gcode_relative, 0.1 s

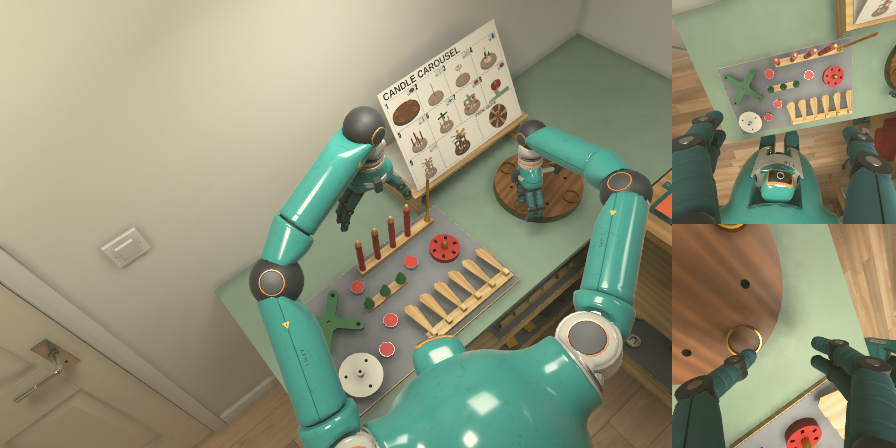R 479 -456 75, -25 5 -97, -94 24 25, 60, tips 0 -40 146, 12 38 147, -12 38 147. L 439 -9 415, 0 0 -100, 0 -100 0, 126, tips 0 75 145, 12 -74 147, -12 -74 147. Base. Camera -161 193 1286, 56 -11 -82, -38 -92 -14

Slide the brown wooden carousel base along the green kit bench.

T1 G91 G1 X-0.7 Y-1.4 Z-6.2 A0.0 B0.0 C0.0 S60.6
